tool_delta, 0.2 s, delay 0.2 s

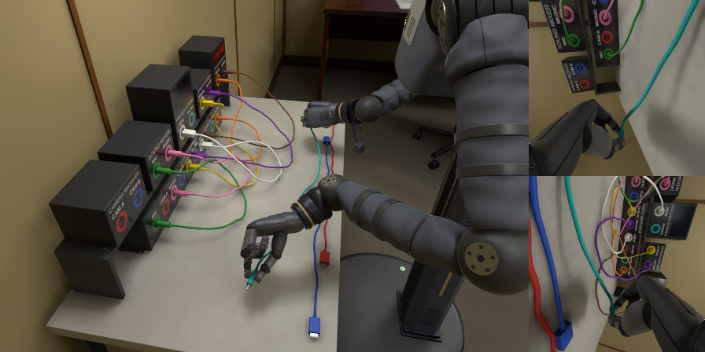R 139 606 1048, -20 56 80, -98 -7 -19, 0, tips 14 35 125, 16 56 126, 7 44 66, -10 42 59, -22 40 53. L -22 599 465, -32 56 -76, 94 7 -34, 0, tips 13 -37 125, 16 -57 126, 6 -44 66, -10 -42 59, -22 -41 54. Base. Camera 673, 0 61 79, 100 0 0

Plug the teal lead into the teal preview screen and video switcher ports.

R444528510477502483501t501509497i501492497m500500500r500500500l500500500 L489458431518501514501t501491497i501509497m500500499r500500500l500500500 B500500500
